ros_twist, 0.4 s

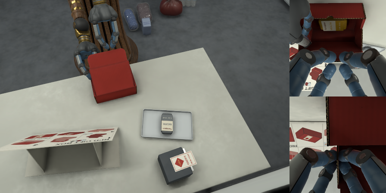R 692 -99 111, 95 -1 -31, 22 69 68, 5, tips 0 -12 178, 12 1 179, 0 13 179, -12 0 179. L 623 21 231, 60 0 -80, -57 70 -43, 16, tips 0 18 179, 18 0 179, 0 -18 179, -18 0 179. Base. Camera 1356 -6 992, -47 13 -87, 26 96 0

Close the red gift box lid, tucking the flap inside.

right_twist: {linear: {x: 0.000, y: -0.003, z: 0.000}, angular: {x: 0.00, y: 0.00, z: 0.00}}
right_gripper: {position: 0.000}
right_thumb: {thumb_x: 0.000, thumb_y: 0.000, thumb_z: 0.000}
right_index: {index_x: -0.001, index_y: -0.003, index_z: 0.000}
right_middle: {middle_x: -0.002, middle_y: 0.000, middle_z: -0.001}
right_ring: {ring_x: -0.001, ring_y: 0.004, ring_z: -0.002}
left_twist: {linear: {x: 0.021, y: -0.033, z: 0.005}, angular: {x: 0.00, y: 0.16, z: 0.00}}
left_gripper: {position: 0.016}
left_thumb: {thumb_x: 0.000, thumb_y: 0.000, thumb_z: 0.000}
left_index: {index_x: 0.000, index_y: 0.000, index_z: 0.000}
left_middle: {middle_x: 0.000, middle_y: 0.000, middle_z: 0.000}
left_ring: {ring_x: 0.000, ring_y: 0.000, ring_z: 0.000}
cmd_vel: {linear: {x: 0.000, y: 0.000}, angular: {z: 0.000}}
